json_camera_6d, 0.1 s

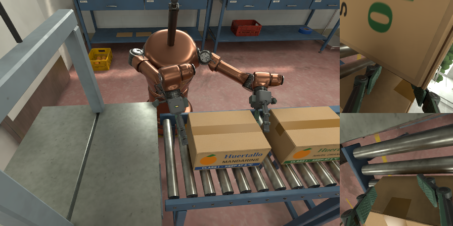R 56 100 793, 23 92 32, -8 -31 95, 91. L 425 77 844, -14 94 -32, 5 -32 -95, 65. Camera 740, 1 -71 -71
{"right": {"position": [0.056, 0.100, 0.793], "rotation": [-0.971, 0.239, -0.001, -0.078, -0.314, 0.946], "gripper": 0.091}, "left": {"position": [0.425, 0.077, 0.844], "rotation": [0.989, 0.146, 0.007, 0.053, -0.317, -0.947], "gripper": 0.065}}

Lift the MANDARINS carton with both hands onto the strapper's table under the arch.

{"right": {"position": [0.079, 0.107, 0.803], "rotation": [-0.971, 0.241, -0.004, -0.082, -0.316, 0.945], "gripper": 0.091}, "left": {"position": [0.403, 0.085, 0.851], "rotation": [0.989, 0.150, 0.004, 0.052, -0.315, -0.948], "gripper": 0.065}}
